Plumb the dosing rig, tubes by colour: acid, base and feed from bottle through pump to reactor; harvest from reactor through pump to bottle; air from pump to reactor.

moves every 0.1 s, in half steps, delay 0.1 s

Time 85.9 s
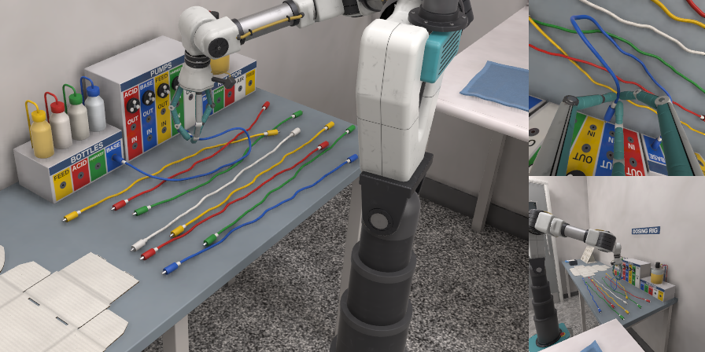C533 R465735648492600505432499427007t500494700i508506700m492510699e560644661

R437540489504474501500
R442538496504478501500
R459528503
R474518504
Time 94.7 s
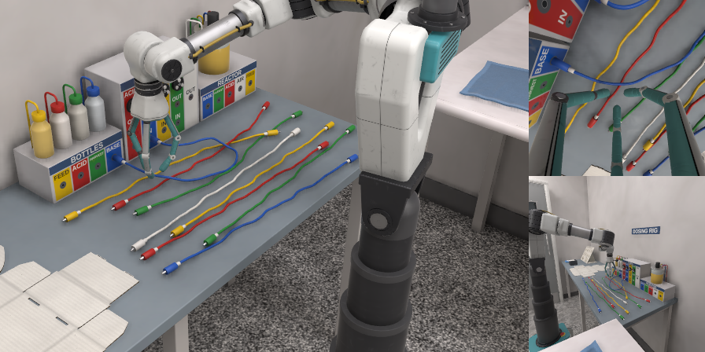C533 R446738616500600500581500442028t500479699i518510699m482510700e529641648

R457526438
R444534424
R447542429
R459542444
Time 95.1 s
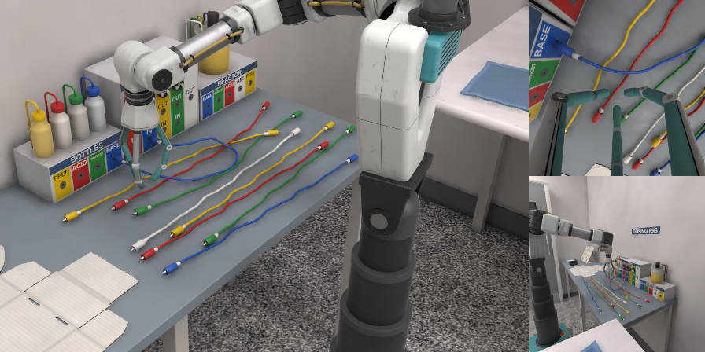C533 R439742607500600500581500442028t500479699i518510699m482510700e519644639

R476538466
R490528482t500503500i499499500m503498500
R498518492t500505500i497498500m505497500
Rt500505500
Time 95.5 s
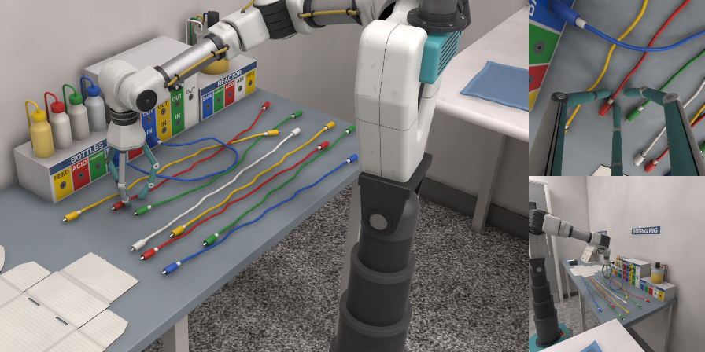C533 R434749601500600500581500442024t500482699i517510699m485509699e516648634

R502504499t500505500i497498500m504497500
Rt500505500i497498500m504497500
Rt500505500i497498500m504497500
Rt500505500i497498500m504497500
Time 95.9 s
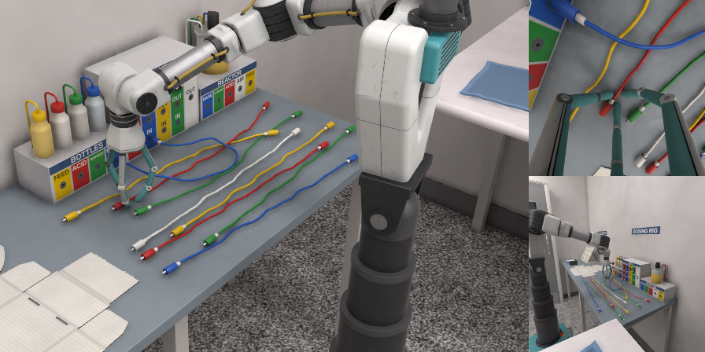C533 R434749601499600500581500442013t500488699i513507699m490506699e516648634

R504504499t500505500i497498500m504497500
R504502499t500505500i496498500m504497500
R506488498t500500499i496498500m499500500
R506472498i495497500
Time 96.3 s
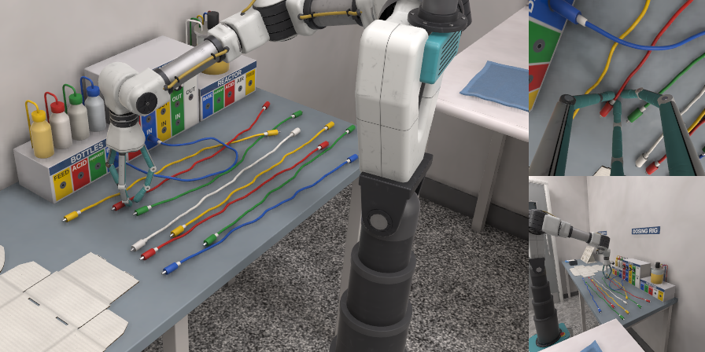C533 R434749601499600500581501442010t500489700i512507700m492506700e516648634

R504456499i495497500
R501448497i495497500
R499460498t500499500i494496499m500499500
Ri494496499
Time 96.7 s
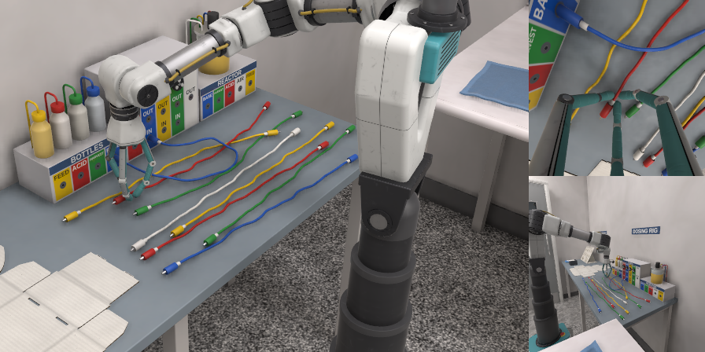C533 R435743601499600500581500442009t500488699i508505700m490506700e517645636

R501492497i494496499
Ri494497499
Ri494496499
Rt500504499i494496497m505497498
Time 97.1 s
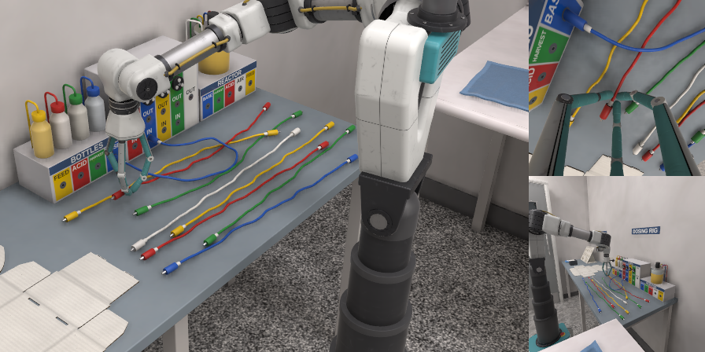C533 R435741601500600500581500442007t500486700i504502701m491505700e517644636

Rt500509497i489494494m511494496
Rt500513496i485491492m514492494
hold
Rt500507498i489494495m506496498
